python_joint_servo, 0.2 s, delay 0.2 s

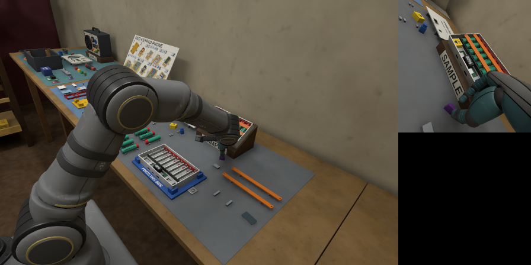R joints 18 27 16 99 48 26 -77, 580 47 37, 12 7 -99, 83 54 14, 7, tips 12 25 104, 13 53 105, 5 37 63. Torso joints 470. Base. Camera 52 -359 508, 60 61 -52, 73 -68 6
arm.servo_j([0.316, 0.467, 0.282, 1.729, 0.837, 0.455, -1.348])
arm.gripper.move(0.007)
arm.move_thumb(0.012, 0.025, 0.104)
arm.move_index(0.013, 0.053, 0.105)
arm.move_middle(0.005, 0.037, 0.063)
torso.move(0.470)
base.move(0.000, 0.000, 0.000)

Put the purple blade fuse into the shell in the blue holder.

arm.servo_j([0.331, 0.509, 0.309, 1.734, 0.867, 0.415, -1.400])
arm.move_middle(0.005, 0.037, 0.062)
